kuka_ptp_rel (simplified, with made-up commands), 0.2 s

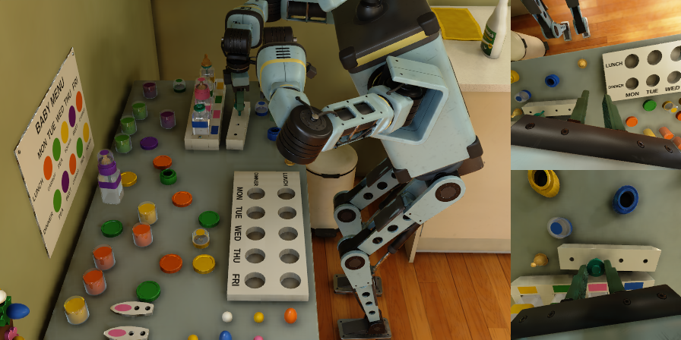R joints 115 21 -86 101 89 -94 70, 468 -45 81, 0 0 -100, -18 98 0, 30. L joints 130 47 -78 130 -70 100 -117, 359 181 194, -1 0 -100, 37 93 0, 26. Torso joints 398. Base. Camera 383 1473 1050, 2 -78 -63, -100 -2 0

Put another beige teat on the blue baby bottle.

R: PTP_REL {A1 0.28, A2 -0.01, A3 0.25, A4 -0.01, A5 0.32, A6 -0.30, A7 0.01}
R: GRIP(20.2)
L: PTP_REL {A1 -0.31, A2 -0.14, A3 -0.23, A4 0.48, A5 -0.38, A6 -0.39, A7 0.98}
